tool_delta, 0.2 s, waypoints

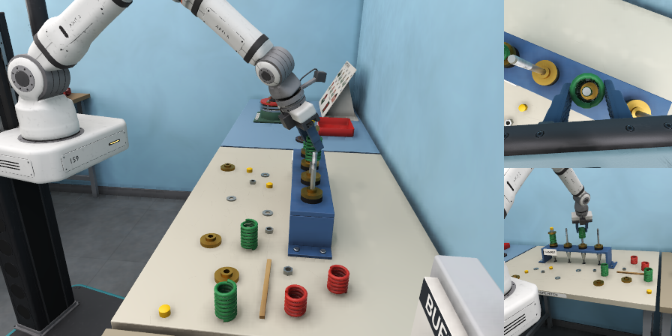R 158 295 892, 48 86 18, 36 0 -93, 41. Base. Camera 507, 0 38 92, 100 -1 0

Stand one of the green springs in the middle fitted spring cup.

R487500521500500500485 B500500500
